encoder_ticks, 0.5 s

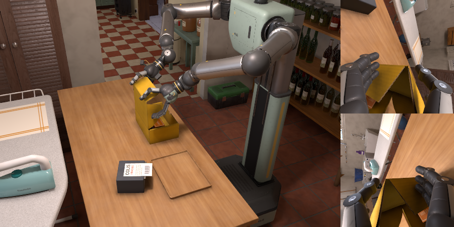R joints 83 41 -104 110 -24 -54 -85, 675 -96 213, 83 16 -53, -41 -46 -79, 80, tips 0 -49 145, 23 48 147, 0 48 147, -23 49 146. L joints 94 39 -117 111 -23 -52 -75, 674 111 214, 83 -15 -53, 42 -45 78, 80, tips 0 49 144, 23 -47 147, 0 -48 146, -23 -50 146. Torso joints 815. Base. Camera 1056 1325 998, -31 -78 -54, -93 37 0
2990,2511,867,3301,1777,1434,1085,80,0,-49,145,23,48,147,0,48,147,-23,49,146,3113,2492,718,3311,1789,1459,1191,80,0,49,144,23,-47,147,0,-48,146,-23,-50,146,815,0,0,2048

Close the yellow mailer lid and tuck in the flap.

2987,2503,871,3298,1776,1433,1089,80,0,-49,145,23,48,147,0,48,147,-23,46,146,3109,2484,724,3308,1783,1455,1200,80,0,50,144,23,-48,147,0,-48,146,-23,-46,147,815,0,0,2048
